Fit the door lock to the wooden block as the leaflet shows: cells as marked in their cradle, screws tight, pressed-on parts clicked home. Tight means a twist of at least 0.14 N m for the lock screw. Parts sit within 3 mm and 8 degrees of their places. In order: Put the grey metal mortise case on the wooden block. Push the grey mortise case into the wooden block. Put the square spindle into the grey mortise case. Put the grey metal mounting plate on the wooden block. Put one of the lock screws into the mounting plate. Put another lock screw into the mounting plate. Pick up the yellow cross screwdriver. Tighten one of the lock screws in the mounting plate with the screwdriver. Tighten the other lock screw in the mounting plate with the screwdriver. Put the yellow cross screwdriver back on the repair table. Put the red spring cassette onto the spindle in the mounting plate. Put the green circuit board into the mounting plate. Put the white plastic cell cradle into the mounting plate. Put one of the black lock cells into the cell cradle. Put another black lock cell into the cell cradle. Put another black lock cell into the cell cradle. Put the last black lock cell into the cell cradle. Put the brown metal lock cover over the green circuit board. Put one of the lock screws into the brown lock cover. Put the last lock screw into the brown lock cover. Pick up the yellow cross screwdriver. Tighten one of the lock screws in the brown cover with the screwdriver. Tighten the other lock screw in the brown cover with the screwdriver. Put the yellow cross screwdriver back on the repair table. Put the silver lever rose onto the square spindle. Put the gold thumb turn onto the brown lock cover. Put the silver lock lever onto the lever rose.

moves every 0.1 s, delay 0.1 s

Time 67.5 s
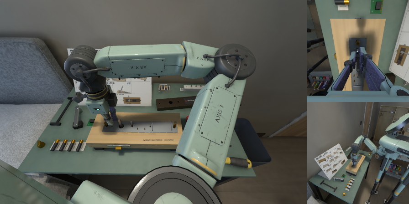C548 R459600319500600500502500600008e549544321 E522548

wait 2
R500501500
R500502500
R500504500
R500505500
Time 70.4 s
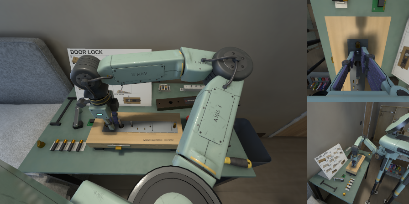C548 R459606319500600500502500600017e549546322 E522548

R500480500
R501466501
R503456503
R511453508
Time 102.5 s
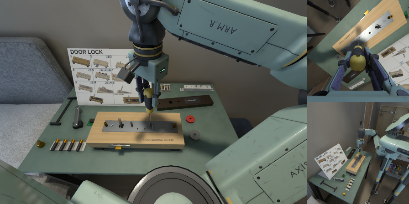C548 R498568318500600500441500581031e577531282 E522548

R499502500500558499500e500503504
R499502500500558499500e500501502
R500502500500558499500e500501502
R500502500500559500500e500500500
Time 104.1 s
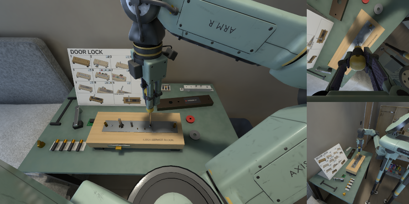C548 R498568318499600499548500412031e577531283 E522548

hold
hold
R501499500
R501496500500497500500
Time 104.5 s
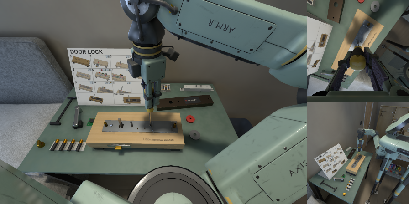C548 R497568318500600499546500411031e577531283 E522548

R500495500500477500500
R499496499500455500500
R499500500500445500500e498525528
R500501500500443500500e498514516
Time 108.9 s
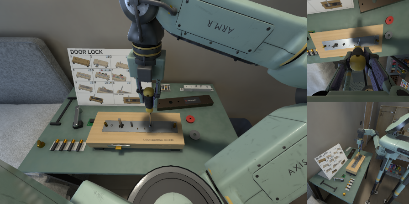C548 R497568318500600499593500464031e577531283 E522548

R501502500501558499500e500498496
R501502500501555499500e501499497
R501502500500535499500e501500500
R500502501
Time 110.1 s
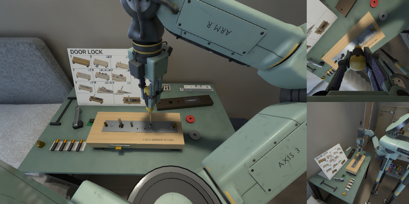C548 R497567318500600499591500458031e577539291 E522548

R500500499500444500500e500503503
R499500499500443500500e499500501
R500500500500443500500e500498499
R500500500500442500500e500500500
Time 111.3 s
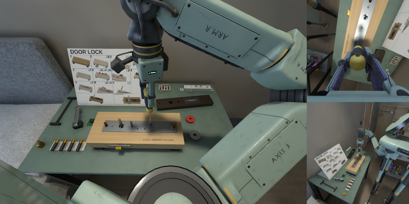C548 R498567318501600500456500590031e577540292 E522548

R501499501500443500500e501501499
R500499501499442500500e501499499
R500500500499443500500e501501500
R500500500500443500500e501499498
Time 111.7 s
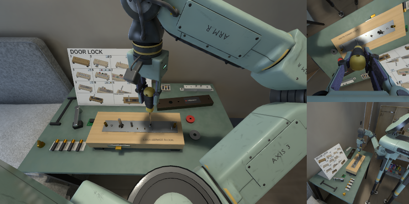C548 R498567318501600500403501524031e577540292 E522548

R500500501500444500500e501501500
R500500501500448500500e501501500
R500503500500467500500e501501499
R500506500500492500500
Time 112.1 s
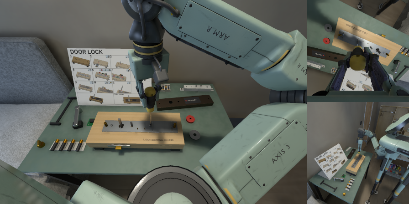C548 R498568318500600500410500456031e577541292 E522548

R500504500500522500500
R501502500500545499500e500469470
R500502499500556499500e499472473
R500502499500558499500e499486486
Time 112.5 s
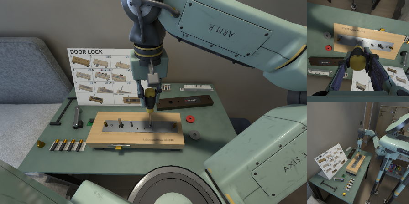C548 R498568318500600500400500507031e578532284 E522548

R500502500500559499500e499496497
R500502500500557500500e500500500
R500502500500558499500e500500502
R500502500500558499500e499498500
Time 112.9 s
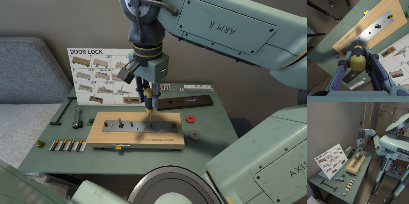C548 R498569318501600500449500586031e577531283 E522548

R500502500500559499500e500500501
R500502500500558499500e500500500
R499502500500559499500e499500502
R499502500500558499500e499499501
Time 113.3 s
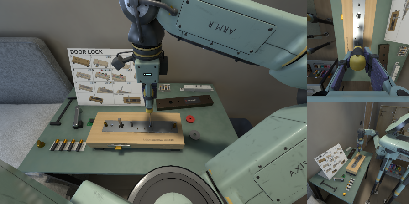C548 R497568318501600499532500595031e577531283 E522548

R500502500500558499500e501501501
R500502501500558500500e501501500
R500502501500559500500e500502501
R500502501500559499500e500500500
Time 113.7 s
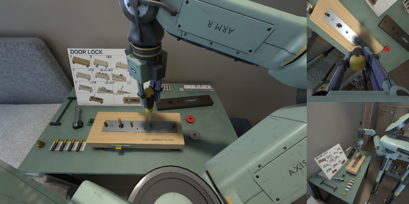C548 R497568318500600499593500538031e577531283 E522548

R500502501500558499500e501501501
R500502501500558499500e501500500
R500502500501559499500e501501500
R501502500501559499500e501501499
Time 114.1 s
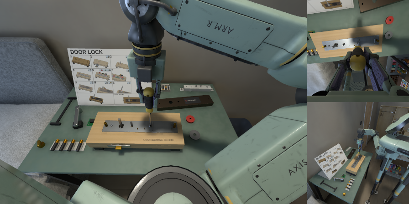C548 R497569318500600499589500454031e577531283 E522548

R501502501500557500500e501502500
R501502501500554500500e501500498
R501502501500535499500e500499499
hold
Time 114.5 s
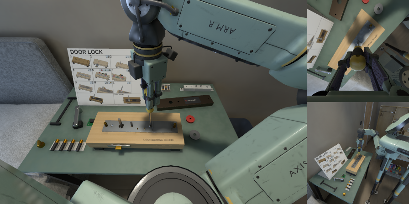C548 R498569318499600499548500412031e577531283 E522548

hold
R500502500
hold
R500499500
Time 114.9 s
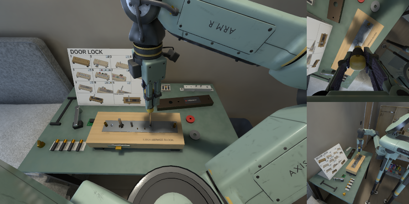C548 R497569318500600499546500411031e577531283 E522548

R501496500500497500500
R500495500500477500500
R499496500500455500500
R499500500500445500500e499525527
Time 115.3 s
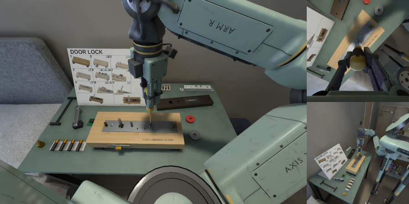C548 R497567318500600499580500440031e577536289 E522548

R500501500500444500500e499513514
R500500499500443500500e499505506
R500500499500444500500e499500501
R500500499500442500500e499500501
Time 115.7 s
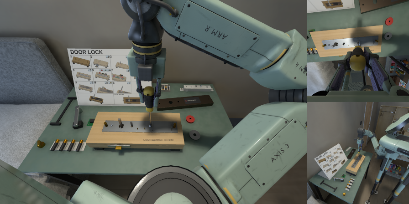C548 R498568318501600499598500521031e577540293 E522548

R500500499500443500500e499498499
R500500499500443500500e500500500
R500500500500444500500e500499499
R500500500500443500500e500500500
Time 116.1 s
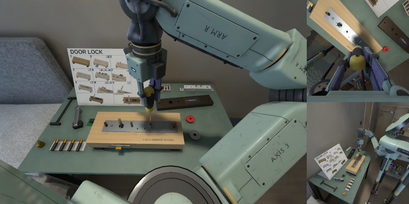C548 R497567318501600500557500582031e577540293 E522548

R501500499499443500500e501499498
R501499499499443500500e501500499
R501499500500443500500e501499498
R500500501500444501500e501501499
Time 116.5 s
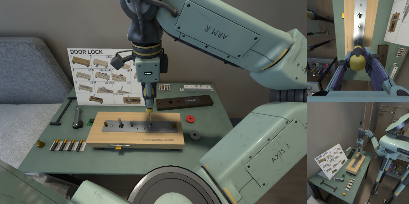C548 R498567318501600500476500597031e577540292 E522548

R500500500499442500500e501500499
R501500500500444500500e500501500
R501500500500443500500e501499498
R500500501500443500500e501500499
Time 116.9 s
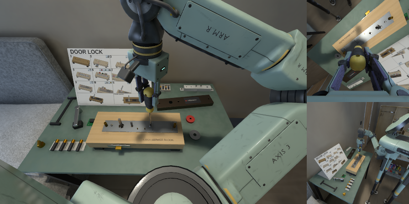C548 R498568318501600500406500535031e577540292 E522548

R500500501500443500500e500499499
R500500501500444500500e500501500
R500500500499447500500e500500500
R500503500500467500500e502497495
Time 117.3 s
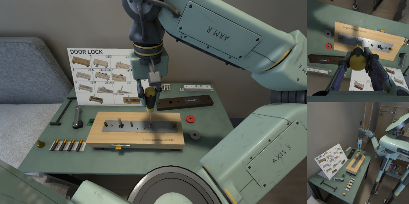C548 R498567318500600500407500464031e577540292 E522548

R500505500500488500500e502494492
R500504500500498500500e502496494
hold
hold
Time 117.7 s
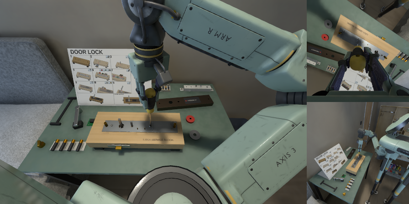C548 R498569318500600500411500454031e578539290 E522548

hold
R501502500500522499500
R501502500500544499500
R500502499500553499500e499478478
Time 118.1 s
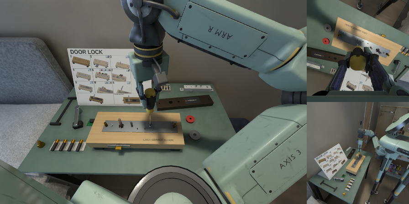C548 R498569318500600500400500493031e578534285 E522548

R500502499500553499500e498491492
R500502500500554499500e499499500
R500502500500554500500e499499500
R500502500500553500500e500499500
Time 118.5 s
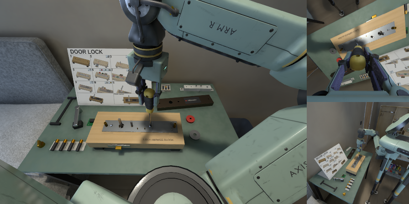C548 R498569318500600500425500566031e577531282 E522548

R500502500500552499500e500501502
R500502500500543499500e499501502
R500502500500535499500e500501501
R500502500500530500500e500500500
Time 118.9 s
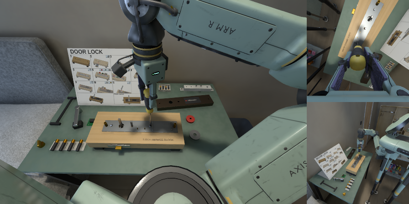C548 R498568318501600500474500597031e577531283 E522548

R500502500500529500500e500501501
R500502500500528499500e500500501
R499502500500529499500e500501502
R500502500500529500500e500500501
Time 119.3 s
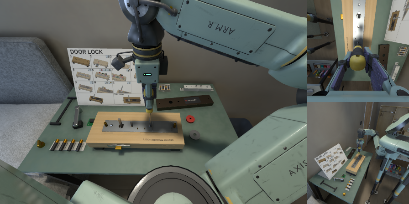C548 R498568318501600500516500599031e577531283 E522548

R500502500500528500500e501501501
R500502500500529500500e500501501
R500502501500528500500e500502501
R500502501500521500500e500502502
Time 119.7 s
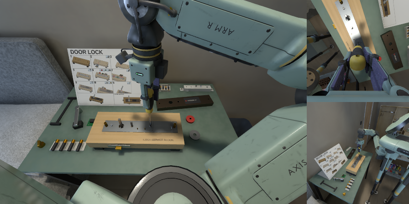C548 R498569318501600499549500587031e577531284 E522548

R500500500500496500500e500499500
hold
hold
hold
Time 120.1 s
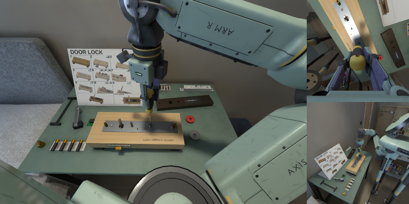C548 R497569318501600500546500589031e577531283 E522548

hold
R500491500
R499480500500498500500
R494469500500488500500
R489463501500477500500
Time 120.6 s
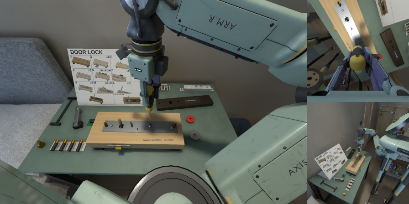C548 R497563318500600500543500590031e575529285 E522548

R483469501500466500500
R479478500500458500500
R478488501500455500500
R478493501499454500500e478508531
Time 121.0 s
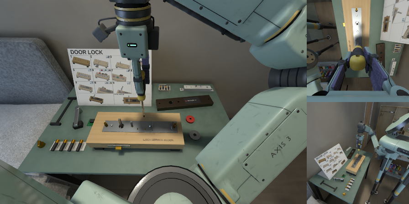C548 R489551318500600500490500600031e566532300 E522548

R478497501499454500500e479502522
R479499500500454500500e481500517
R478501500500454501500e482501517
R478502501500454501500e482502517
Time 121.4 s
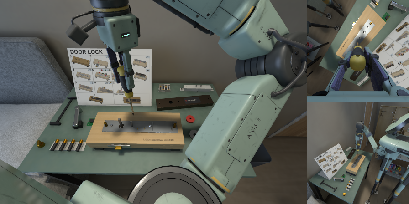C548 R479550318501600499423501564031e557532309 E522548

R478503501500453501500e480503517
R478504501500453500500e480504516
R478506501500453500500e479505516
R478507501500455501500e480507516
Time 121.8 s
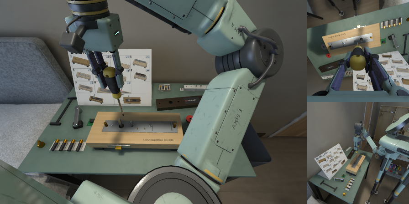C548 R469551319501600500400501498031e548533316 E522548

R478510501500455501500e480510517
R479514501500455501500e481511516
R481521500500460500500e489506509
R485525500500467500500e496502503
